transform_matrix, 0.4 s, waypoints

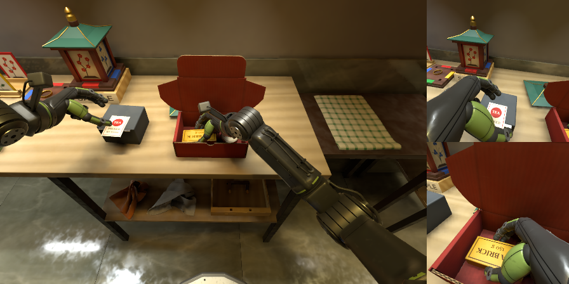R 554 46 32, -1 56 -83, 100 0 -1, 50, tips 15 13 124, 24 78 125, 6 78 125, -10 43 56, -22 42 51. L 517 292 164, 36 -57 -74, -90 -43 -11, 64, tips 15 -8 124, 23 -86 126, 6 -86 125, -10 -40 66, -21 -39 60. Base. Head 0 50. Camera 99 2 538, 64 0 -77, 0 -100 0
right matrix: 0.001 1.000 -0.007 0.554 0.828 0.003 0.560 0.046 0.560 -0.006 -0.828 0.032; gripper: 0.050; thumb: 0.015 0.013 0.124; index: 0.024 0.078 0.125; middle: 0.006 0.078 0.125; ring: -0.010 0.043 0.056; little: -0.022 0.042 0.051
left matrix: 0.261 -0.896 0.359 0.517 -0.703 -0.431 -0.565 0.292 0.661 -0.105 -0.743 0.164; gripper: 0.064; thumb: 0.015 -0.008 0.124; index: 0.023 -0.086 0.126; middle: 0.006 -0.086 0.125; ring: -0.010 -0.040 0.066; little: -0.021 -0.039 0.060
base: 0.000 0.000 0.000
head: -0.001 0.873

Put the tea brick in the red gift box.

right matrix: 0.001 1.000 -0.008 0.553 0.829 0.004 0.560 0.047 0.560 -0.007 -0.829 0.038; gripper: 0.059; thumb: 0.015 0.007 0.124; index: 0.024 0.083 0.125; middle: 0.007 0.083 0.126
left matrix: 0.258 -0.896 0.362 0.517 -0.703 -0.431 -0.566 0.289 0.663 -0.108 -0.741 0.162; gripper: 0.052; thumb: 0.015 -0.017 0.124; index: 0.023 -0.080 0.125; middle: 0.006 -0.080 0.125; little: -0.021 -0.039 0.059
